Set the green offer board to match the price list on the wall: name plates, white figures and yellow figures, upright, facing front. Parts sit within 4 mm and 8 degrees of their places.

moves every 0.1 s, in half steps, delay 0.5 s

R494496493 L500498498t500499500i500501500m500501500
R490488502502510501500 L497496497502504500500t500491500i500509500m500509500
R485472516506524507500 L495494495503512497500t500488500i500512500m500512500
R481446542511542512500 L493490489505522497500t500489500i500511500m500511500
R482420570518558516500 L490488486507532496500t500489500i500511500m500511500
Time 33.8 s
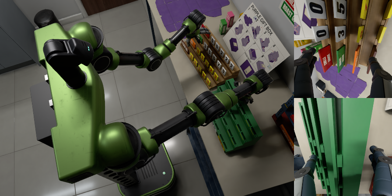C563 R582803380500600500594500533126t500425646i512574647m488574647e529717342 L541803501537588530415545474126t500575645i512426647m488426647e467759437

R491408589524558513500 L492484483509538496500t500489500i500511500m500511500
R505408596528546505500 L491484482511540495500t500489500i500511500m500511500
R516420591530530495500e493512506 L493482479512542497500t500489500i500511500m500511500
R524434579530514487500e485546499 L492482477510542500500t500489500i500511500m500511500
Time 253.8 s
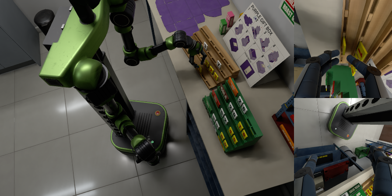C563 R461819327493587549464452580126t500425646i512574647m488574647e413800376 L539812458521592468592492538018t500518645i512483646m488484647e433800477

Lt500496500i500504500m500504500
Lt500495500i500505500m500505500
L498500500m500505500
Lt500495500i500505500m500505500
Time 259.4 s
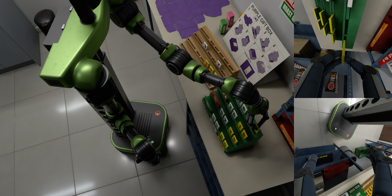C563 R461819327493587549464452580126t500425646i512574647m488574647e412800377 L590774340509589455597502522001t500509645i512491646m488492646e505742418

L497520505501502494500
L496524507
L496518509
L496512507501500498500
L497510505504500501500
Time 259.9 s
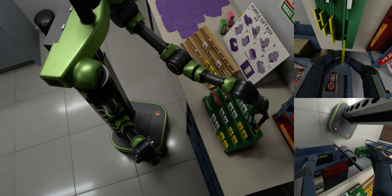C563 R461819327493587549464452580126t500425646i512574647m488574647e412800377 L590774340509589455597502522001t500509645i512491646m488492646e505743418

L499512496511500501500
L500516492515500502500
L499514494515500501500
L500506498
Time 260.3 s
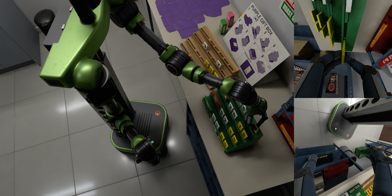C563 R461819327493587549464452580126t500425646i512574647m488574647e412800377 L590777340510589455598500522001t500509645i512491646m488492646e504746419

hold
Lt500488495m500511495
hold
hold
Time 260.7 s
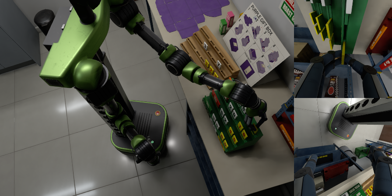C563 R461819327493587549464452580126t500425646i512574647m488574647e412800377 L590780340510591459598499521001t500509645i512491646m488492646e504743417

L497498503t500494497i500505498m500506497
Lt500499500i500501500m500500501
L495494503t500501500i500499500m500498500
L497488503t500503500i500497500m500497500
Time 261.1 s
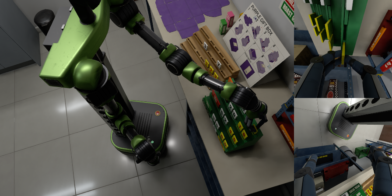C563 R461819327493587549464452580126t500425646i512574647m488574647e412800377 L590781340510592463598498522001t500509645i512491646m488492646e505740416

L497472503t500504500i500496500m500496500
L495454505t500499500i500501500m500501500
L485450522t500504500i500496500m500495500
L470458545500498500500t500504500i500496500
L451474576t500505500
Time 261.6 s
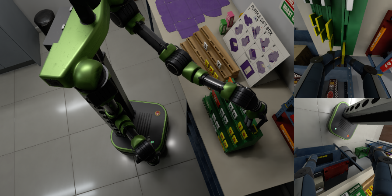C563 R461819327493587549464452580126t500425646i512574647m488574647e412800377 L590781340510592463598498522004t500511645i512490647m488490647e505740416

L436484598502496500500i500497500m500497500
L425492615
L423498622504496501500
L423502624504496501500
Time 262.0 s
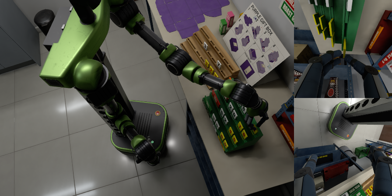C563 R461819327493587549464452580126t500425646i512574647m488574647e412800377 L589774341510592463598498522010t500514645i512487646m488487647e505740416

L428508625506494501500
L432514626506494501500
L439520628506494501500
L446526631506494501500
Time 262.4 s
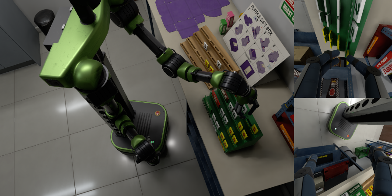C563 R461819327493587549464452580126t500425646i512574647m488574647e412800377 L579772357512592463597497524017t500518645i512483646m488483647e499758423

L451530634506494501500
L456536632506492501500
L461540633506492501500
L467544632506492501500
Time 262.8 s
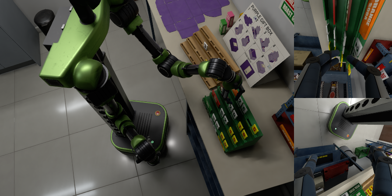C563 R461819327493587549464452580126t500425646i512574647m488574647e412800377 L568773378513593466596496527018t500518645i512483646m488483647e492773434

L471546631506494501500
L472548630506494499500
L474550630506494499500
L477552631506494499500
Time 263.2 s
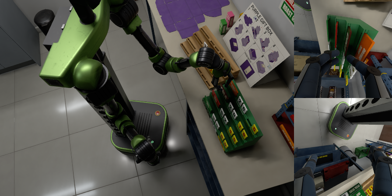C563 R461819327493587549464452580126t500425646i512574647m488574647e412800376 L560778399515594470595495530018t500518645i512483646m488483647e484784446

L478554629504494501500
L480554628504494501500
L480554627
L480552620504496499500
